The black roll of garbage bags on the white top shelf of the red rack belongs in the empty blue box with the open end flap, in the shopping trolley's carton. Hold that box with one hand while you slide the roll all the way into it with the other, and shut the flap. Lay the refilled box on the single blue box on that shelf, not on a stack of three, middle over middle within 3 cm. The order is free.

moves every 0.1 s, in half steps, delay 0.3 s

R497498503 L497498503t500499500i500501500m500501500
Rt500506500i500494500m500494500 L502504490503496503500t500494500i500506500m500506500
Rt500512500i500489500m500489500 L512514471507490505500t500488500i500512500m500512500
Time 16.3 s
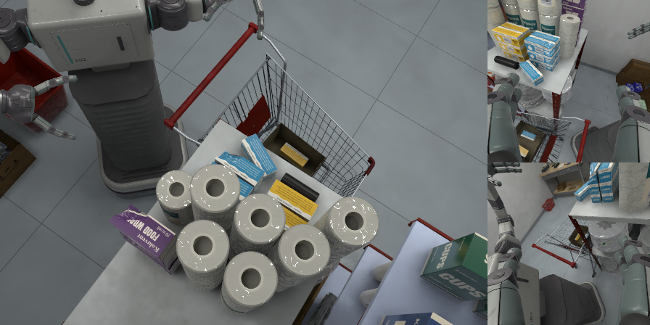C570 R405771384585549518497539408126t500425646i512574647m488574647e290808398 L510757442471549418405492529126t500575645i512426647m488426647e537810535

Rt500511500i500489500m500489500 L525528449512484508500t500488500i500512500m500512500
Rt500510499i500490499m500490499 L532538433515478511500t500490500i500511500m500511500
Rt500507500i500489500m500489500 L538544422517474514500t500493500i500511500m500511500
Rt500506500i500489500m500489500 L541544419517472514500t500495500i500511500m500511500
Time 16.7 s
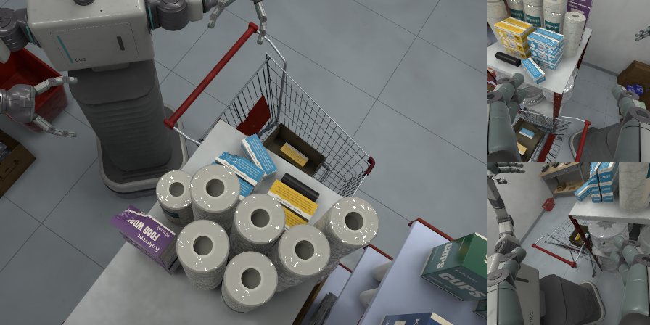C570 R405771384585549518497539408111t500435646i512564647m488564647e290808398 L514760436475552418403488522111t500565646i512437647m488437647e537808534

Rt500505500i500488500m500488500 L543542421517472514500t500495500i500511500m500511500
Rt500506500i500489500m500489500 L544540422517472514500t500494500i500511500m500511500
Rt500507500i500489500m500489500 L547540420519470516500t500493500i500511500m500511500
Rt500508500i500488500m500488500 L547540420517472514500t500492500i500511500m500511500
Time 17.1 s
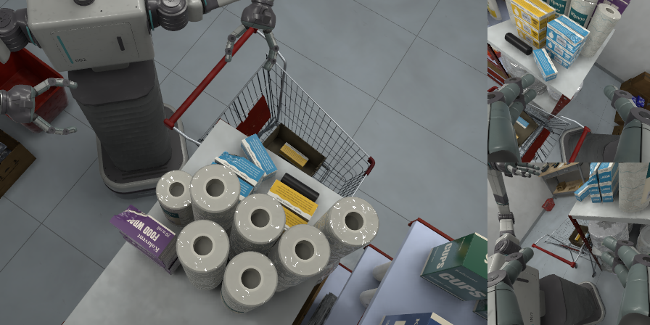C570 R406771384585549518497539408093t500442646i512553647m488553647e290808398 L523770420484560422403476502093t500558646i512448647m488448647e540806528

Rt500509500i500495500m500495500 L548538418517472514500t500491500i500505500m500505500
Rt500509500i500495500m500495500 L548536418517470514500t500491500i500505500m500505500
Rt500509500 L550536420517470514500t500491500e504514398
Rt500508500 L551534421519472516500t500491500i500503500m500503500e498506403
